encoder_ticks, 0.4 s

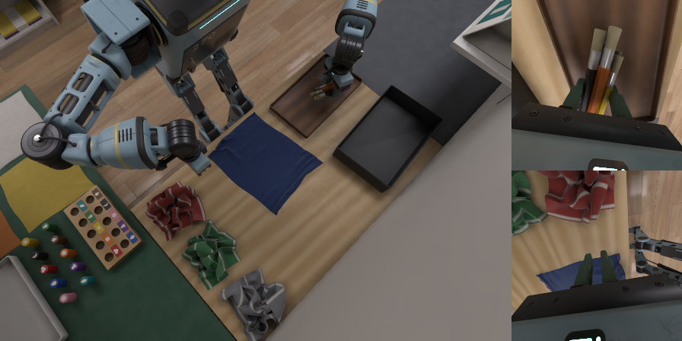R joints 105 75 -83 131 -94 90 -34, 371 -331 132, 1 -1 -100, -100 0 -1, 16. L joints 102 51 -92 112 79 -82 -50, 453 235 53, -1 -1 -100, -93 37 0, 44. Torso joints 426. Base. Camera 721 -421 1004, -23 23 -94, 70 71 0
3239,2903,1103,3539,974,3070,1659,16,3209,2628,1003,3320,2947,1116,1479,44,426,0,0,2048

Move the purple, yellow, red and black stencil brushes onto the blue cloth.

3238,2903,1103,3539,974,3070,1659,16,3213,2629,1007,3324,2952,1110,1480,41,426,0,0,2048
